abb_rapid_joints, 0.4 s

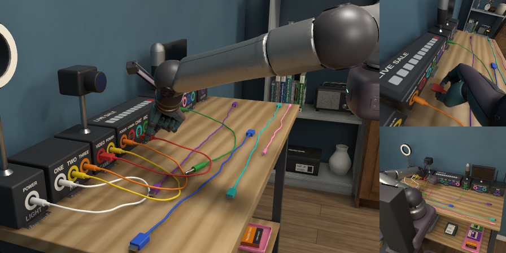R joints -70 91 -73 84 47 46 108, 615 137 852, 46 1 -89, 1 -100 0, 6, tips 17 32 124, 15 62 126, 7 45 62, -10 42 56, -22 42 51. Torso joints 727. Base. Camera 184 998 1196, 33 -89 -32, -94 -35 0
MoveAbsJ [-69.8,91.3,-72.7,83.9,46.9,45.9,107.6], vmax, fine, tool0;
g_MoveTo 6.4;
Set_thumb [16.7,31.9,124.5];
Set_index [15.4,61.6,125.8];
Set_middle [6.5,45.0,62.3];
Set_ring [-9.8,42.4,56.1];
Set_little [-22.1,42.3,51.2];
Set_torso [726.8];
Set_base [0.0,0.0,0.0];

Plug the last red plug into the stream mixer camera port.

MoveAbsJ [-68.3,92.1,-73.1,81.2,46.4,47.7,109.1], vmax, fine, tool0;
g_MoveTo 0.0;
Set_thumb [17.5,44.8,120.5];
Set_index [17.4,48.9,121.6];
Set_middle [6.5,45.0,62.2];
Set_ring [-9.9,41.8,56.7];
Set_little [-21.8,42.3,51.2];
